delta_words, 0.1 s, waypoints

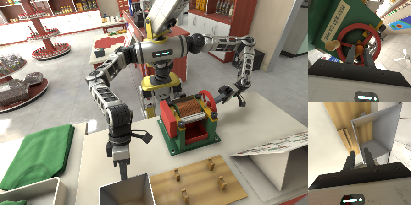R -157 490 243, -9 93 -36, 23 -33 -91, 28. L 241 508 582, -87 10 -48, 10 -92 -38, 25. Base. Camera 661, -7 63 77, 99 11 0

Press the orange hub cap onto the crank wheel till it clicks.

R left 1 tipright 1 L right 2 away 1 tipaway 0 close 25 B500500500
